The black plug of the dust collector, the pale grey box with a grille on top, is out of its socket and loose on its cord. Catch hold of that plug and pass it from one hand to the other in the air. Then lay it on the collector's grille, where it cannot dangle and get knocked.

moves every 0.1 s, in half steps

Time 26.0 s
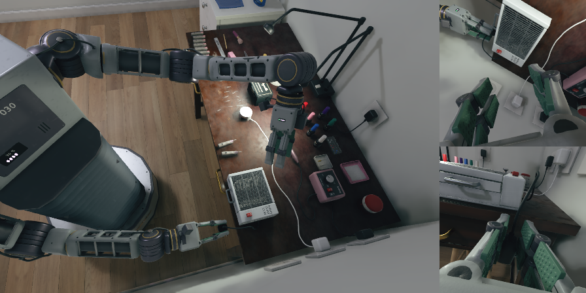C563 R515698272596518523522510403023e360702263 L552636311500582442555548568060e480639395

R497408509475492495500e519486473
R501420508467488494500e526480458
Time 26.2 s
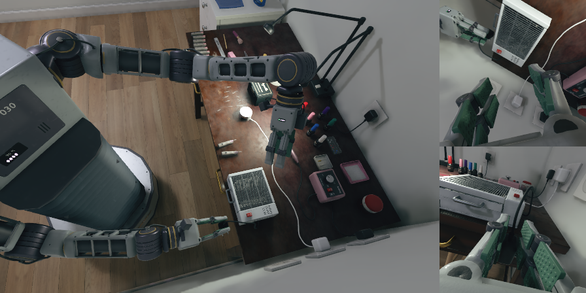C563 R515689273595519524525499403023e362701261 L552636311500582442555548568060e480639395

R506432506462484493500
R512440505455480491500e534460422
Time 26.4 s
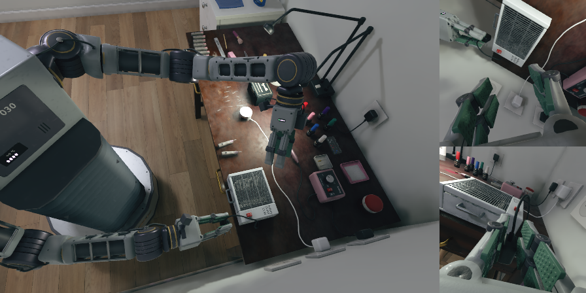C563 R516683274594520527531484406023e364699255 L552636311501582442555548568060e480639395

R513446500453478490500e535448413
R514450498453478490500
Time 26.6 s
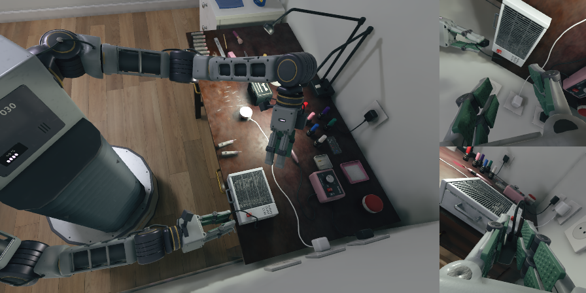C563 R518678274593522531537466414023e368694246 L552636311501582442555548568060e480639395

R513454500453478490500
R513454502453478490500
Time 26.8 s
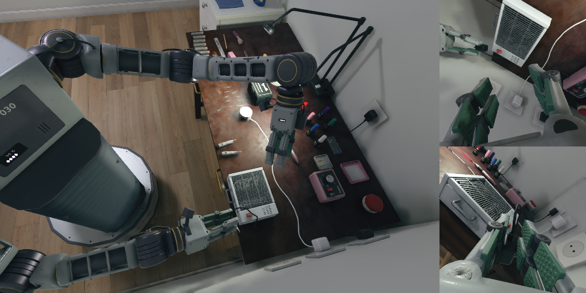C563 R520673274591525534542449425023e371688239 L552636311501582442555548568060e480639395

R515458508452476488500
R519464513454476487500
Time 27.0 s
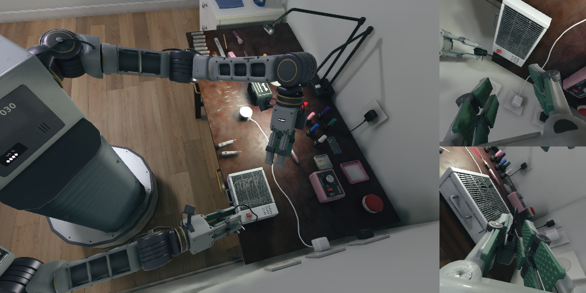C563 R522669275589527537545435439023e375682234 L552636311501582442555548568060e480639395

R523470518453476486500
R525476526455474485500
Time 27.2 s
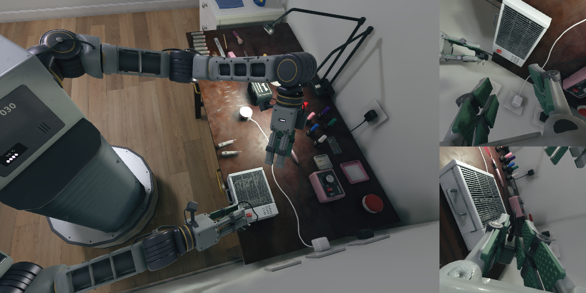C563 R525667277587529540546423456023e379676231 L552636311501582442555548568060e480639395

R529480531455474483500 L497496497
R529484533455474483500 L499500492
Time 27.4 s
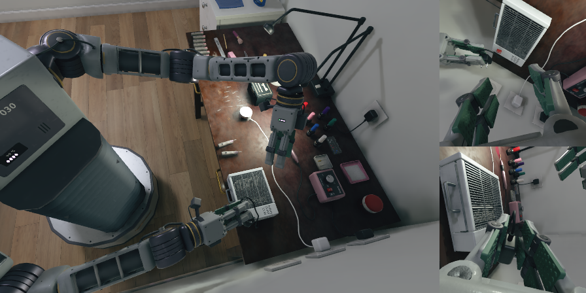C563 R529666281585531544544414474023e384670230 L552636311501582442555548568060e480639395

R529484531455472483500 L501504485499500498500
R528484527456472480500 L504506480499498496500
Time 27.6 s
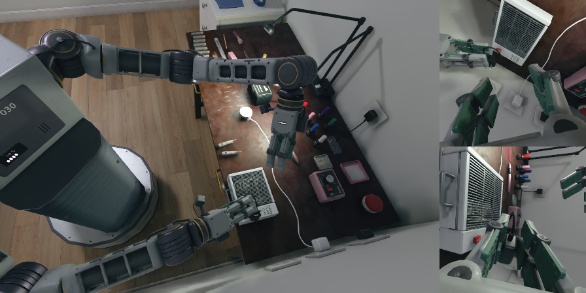C563 R532664284582533547540409494023e388665231 L553637309501582442556547568060e480639394

R528484527458472480500 L508508472
R528486527458472480500 L509512468499496496500
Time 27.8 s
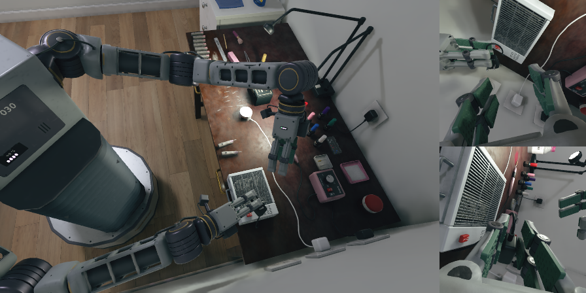C563 R536663286579535550533406512023e392660233 L554638306502581442555547568060e480640392

R529484524457472478500 L511512467499496496500
R531484524459472477500 L509512470499496496500
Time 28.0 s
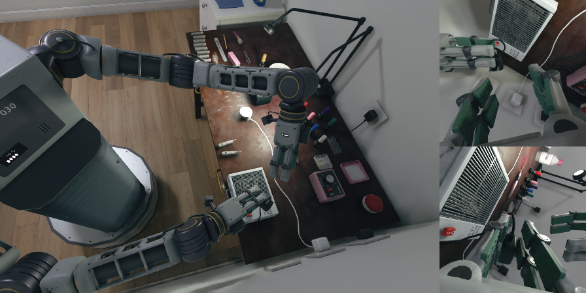C563 R540662289577537553523408530023e397656236 L556640302504581442555547569060e481640390

R526486521464474480500 L509508474
R521488519469478483500 L506508479499498496500
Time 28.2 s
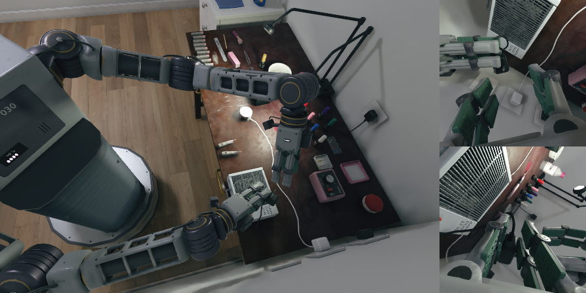C563 R543661291574538555513411544023e401652240 L557642300505581441555547569060e481640388

R514490512477486488500 L501502485
R506492506487492492500 L499500492499498498500
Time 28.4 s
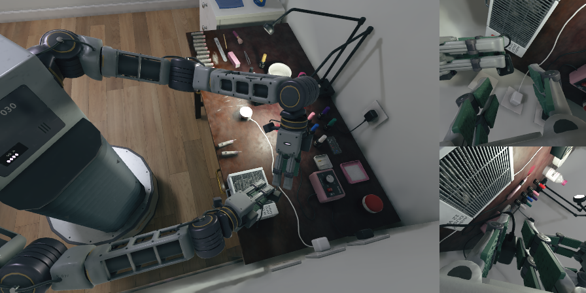C563 R545661292573540556508414551023e403650244 L557642298506581441555546570060e481640387

R499494503494496496500
hold
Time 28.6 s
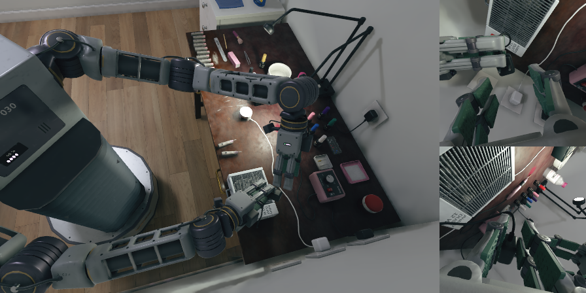C563 R545661293573540556506415552023e404649244 L558642298507581441555546570060e481640387

L496496499
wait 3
L498496501
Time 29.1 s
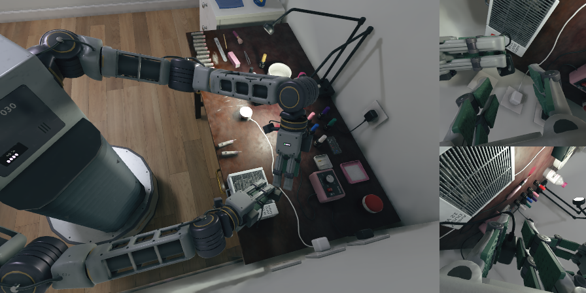C563 R545660292573540556506415552023e404649244 L558642298507581441555546570060e481640387

hold
L496496501
hold
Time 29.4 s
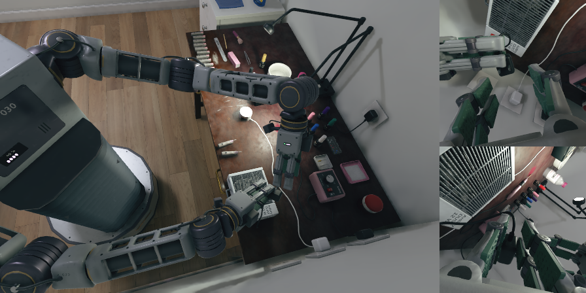C563 R545660292573540556506415552023e404649244 L558642298507581441555546570060e481640387

hold
hold
L496500495
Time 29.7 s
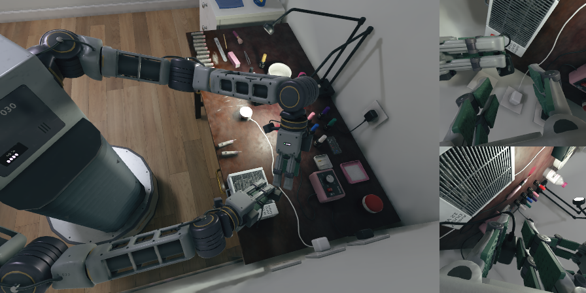C563 R545660292573540556506415552023e404649244 L558642298507580441555546570060e481640387

L496506487
L495514477
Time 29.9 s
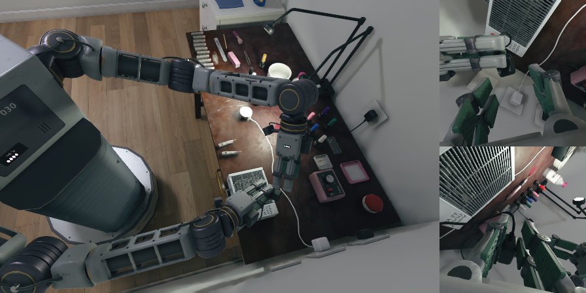C563 R545660292573540556506415552023e404649244 L557644297507581441555546570060e481641386

L495520470502502499500
L496524468501502497500
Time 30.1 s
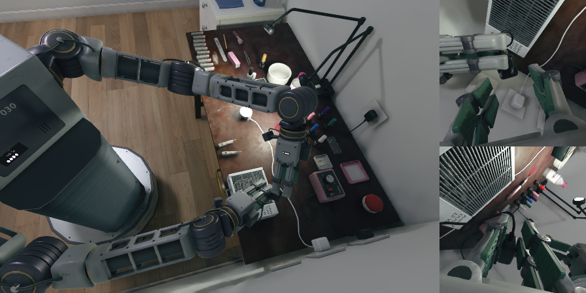C563 R545661292573540556507415552023e404649244 L557647293506581442555546570060e480641384

L496526468
L496526474
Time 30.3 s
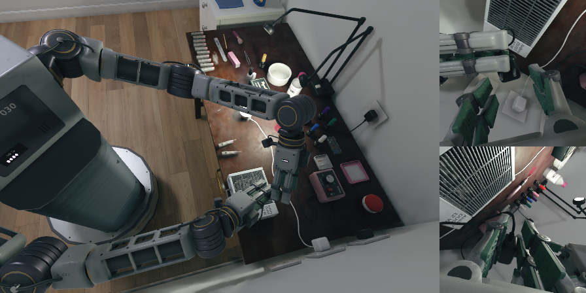C563 R545661292573540556506415552023e404649244 L557650290507581442556546570060e480642382

L498518482
L499510490
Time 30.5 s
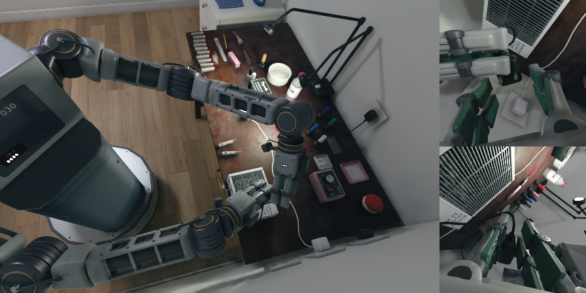C563 R545661292573540556506415552023e404649244 L558652288507581442556546570060e480643381

L498504492
L496500495
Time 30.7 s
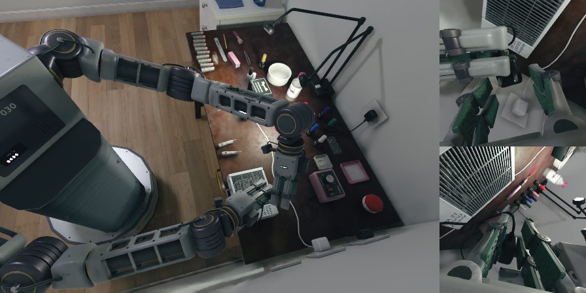C563 R545660293573540556506415552023e404649244 L558653287507581442556546570060e480643380

hold
L496496501500500500460
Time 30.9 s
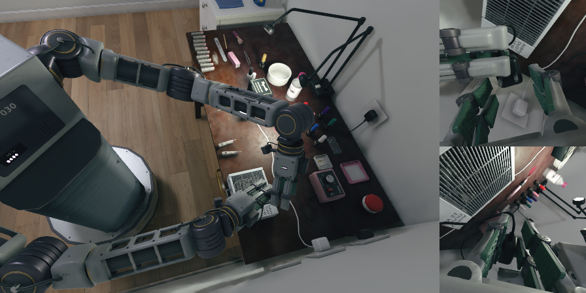C563 R545660292573540556506415552023e404649244 L558653287507581442556545570060e480643380

L496496501500500500460
L496496501500500500460
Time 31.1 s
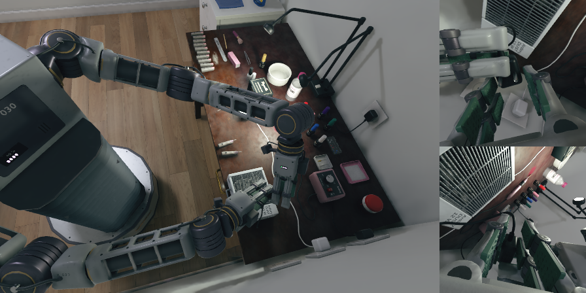C563 R545660292573540556506415552023e404649244 L558653287507581442556546570035e480643380

L496496499500500500460
L496496499500500500490
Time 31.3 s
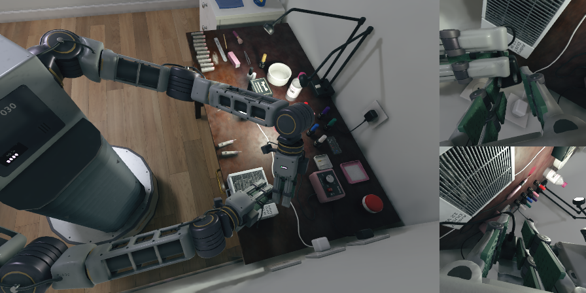C563 R545660292573540556507415552023e404649244 L558653287507581442556546570033e480643380

L496496499500500500490
L496496499500500500490
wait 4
R498496501500500500517
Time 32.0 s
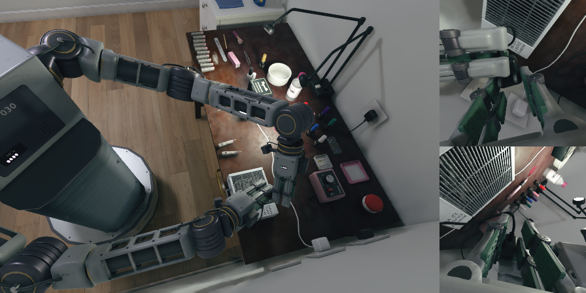C563 R545660292573540556506415552023e404649244 L558653287507581442556546570033e480643380

hold
hold
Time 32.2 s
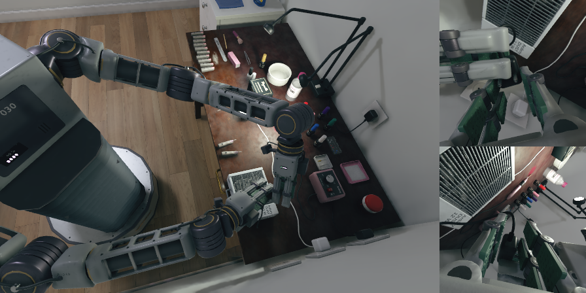C563 R545660293573540556507415552038e404649245 L557653287507581442555546570033e480643380

hold
R492494496
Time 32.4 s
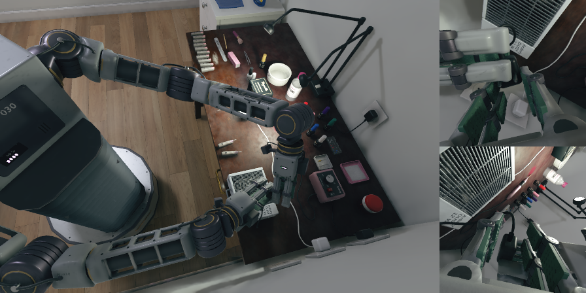C563 R545660293573540556507415552040e404649245 L557653287507581442555546570033e480643380

R487492494
R481488487
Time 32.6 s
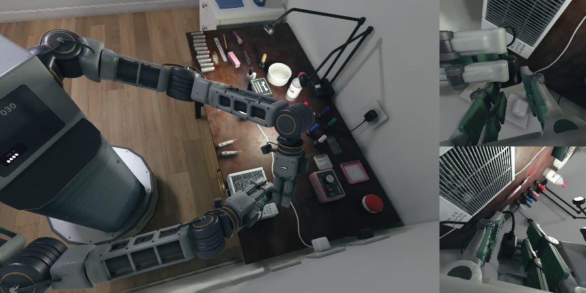C563 R544660292573540556507415552040e403649243 L557653287507581442555546570033e480643380

R472484479498500501500
R469486474493502504500
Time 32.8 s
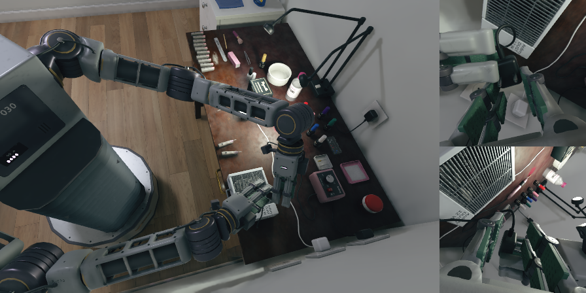C563 R542659290573540556507415552040e401650240 L557653287507581442555546570033e480643380

R471492474487506511500
R478500478478510516500
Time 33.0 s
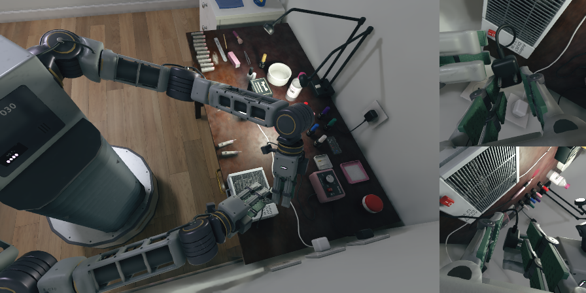C563 R539659287572545552511418556040e400648236 L557653287507581442555546570033e480643380

R486508481471514522500
R486516477467516527500e521450512 L496496501502498499500
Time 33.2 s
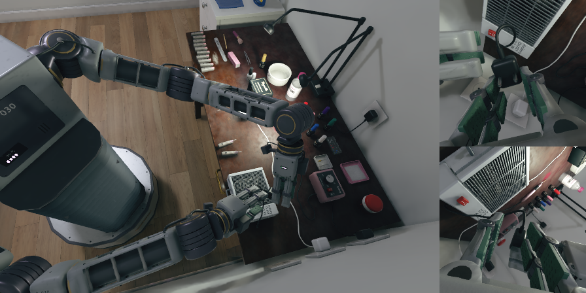C563 R538660285571556543520425564040e400643234 L557653287507581442555546570033e480643380

R485518467463518529500 L495498504504496501500
R477518453461518529535 L490502507509488503500
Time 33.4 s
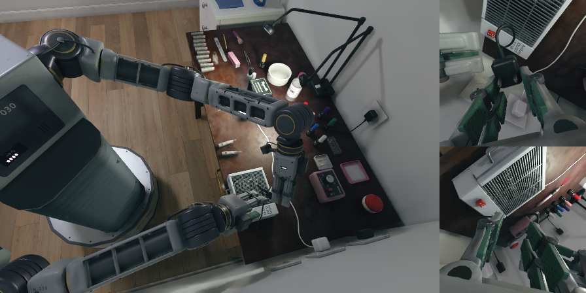C563 R536662281566568530532438571040e402638235 L557654288508582443554545571033e480643380

R465516438461518529500 L483506514514480506500
R458514427463518529500 L481510519519474507500
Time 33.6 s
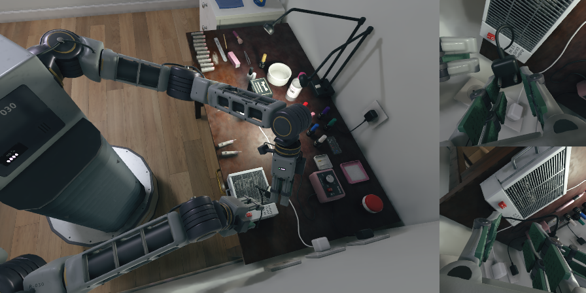C563 R533665275560579515543453577055e403633235 L556655289510585448548542577033e480644381

R458512429466516526500 L479512519523470507500
R468508445474514519500 L481516519525468507500
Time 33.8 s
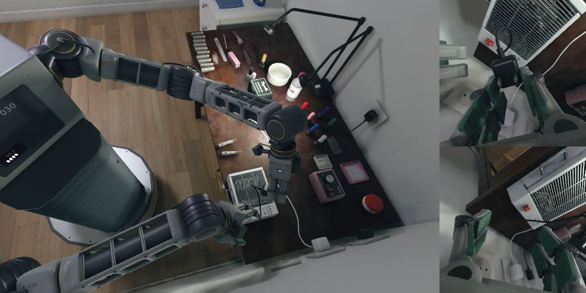C563 R529666267553585501552467579075e403629235 L554656291513589456538536585033e480644382

R478504463483510514500 L482520516525466505500
R485502480490504509500 L484524516524464503500
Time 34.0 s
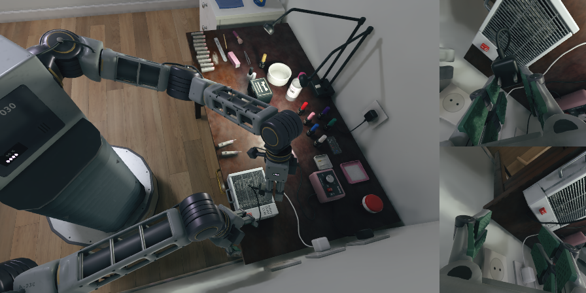C563 R527667263548587493557475579075e404627235 L552659293516593467526529592033e480644382

R491498492 L487526512523462501500e501494483
R496496499498500501500 L487528512523462501500e502492479
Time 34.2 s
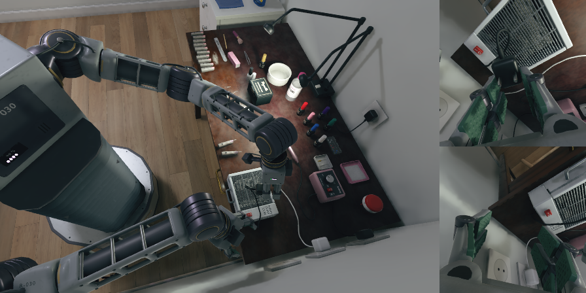C563 R526668262547588491557478579075e404627235 L551663295520595478512520597033e480643381

L487528512523462499500
L489526512522464497500
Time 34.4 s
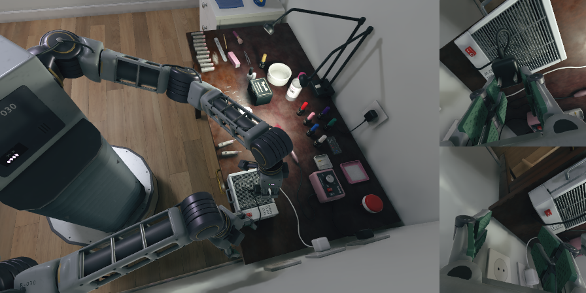C563 R526667262546588491557478579075e404627235 L550666296522597489497512599033e480643379

L490524509520468496500
R496498499 L490518507515476495500
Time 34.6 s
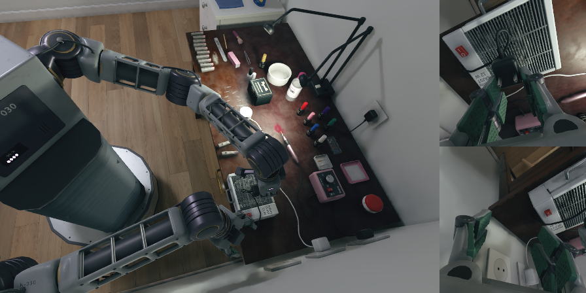C563 R526667262546588491557478579075e404627235 L550669297524597499485505599033e480643376

L491510505510484497500
L494502502506492498500
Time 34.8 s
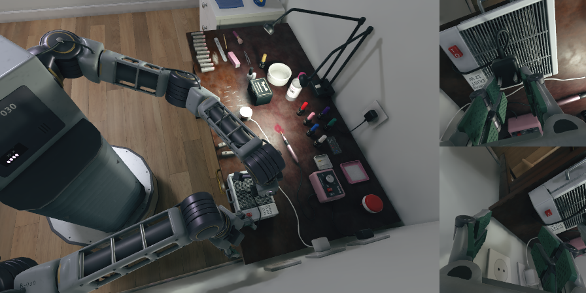C563 R526668262546588491557478579075e404627235 L549671298526597505479501598033e479644375

L496498501502496499500
hold
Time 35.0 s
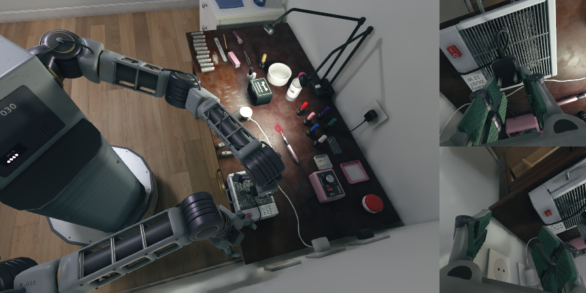C563 R526668262546588491557478579075e404627235 L549671298526596506477500597033e479644375

hold
hold
L498496501
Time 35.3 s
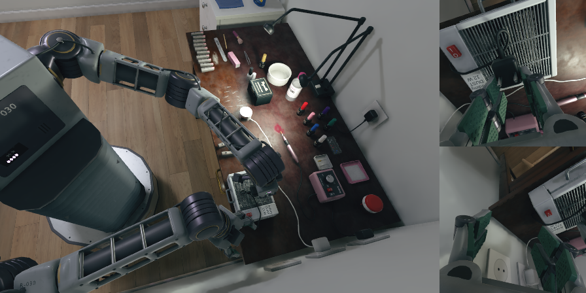C563 R526668262546588491557478579075e404627235 L549671298526596506477500597033e479644375

L501498504
L504500507
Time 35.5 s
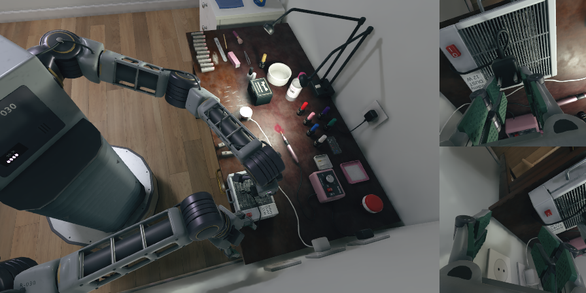C563 R526668262546588491557478579075e404627235 L549671298526596506477500597033e479644375

L505500509
L504502507
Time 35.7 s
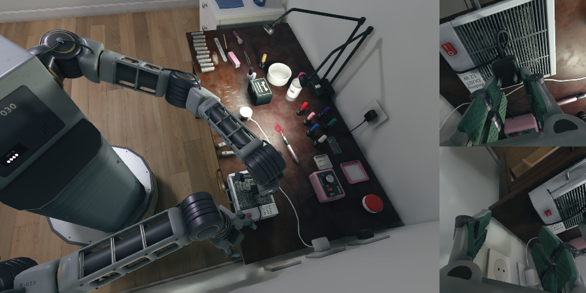C563 R526668262546588491557478579075e404627235 L550672299526596506477500597033e479644376

L502502506
L501504504
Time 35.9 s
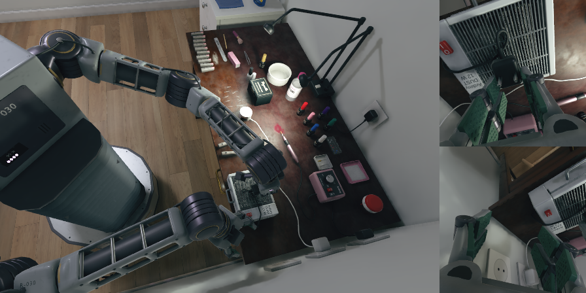C563 R526668262546588491557478579075e404627235 L551673300526596506477500597033e479644376

L501504504
L499504504501500502500
